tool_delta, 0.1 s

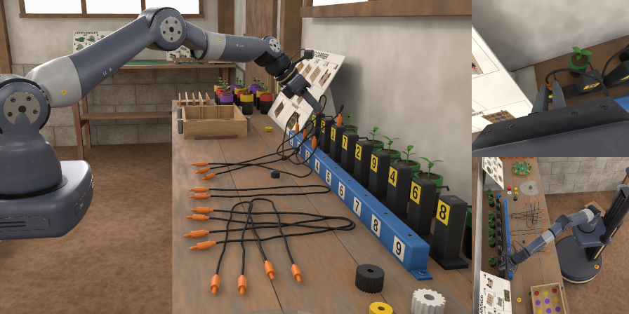R 240 247 1308, 69 72 9, 13 -1 -99, 11. Base. Camera 373, 0 30 96, 100 0 0

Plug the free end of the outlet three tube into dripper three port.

R500500500500500500515 B500500500
